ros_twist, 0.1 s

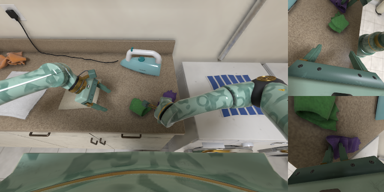R 362 -94 923, 50 -7 -87, 86 -13 50, 19. L 373 177 997, 0 -57 -82, -100 1 -1, 89. Base. Head 0 58. Camera 105 0 1460, 53 0 -85, 0 -100 0

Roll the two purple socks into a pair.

right_twist: {linear: {x: -0.001, y: -0.008, z: -0.007}, angular: {x: 0.00, y: 0.04, z: 0.00}}
right_gripper: {position: 0.015}
left_twist: {linear: {x: 0.000, y: 0.000, z: 0.000}, angular: {x: 0.00, y: 0.00, z: 0.00}}
left_gripper: {position: 0.089}
cmd_vel: {linear: {x: 0.000, y: 0.000}, angular: {z: 0.00}}
head: {pan: 0.00, tilt: 0.00}
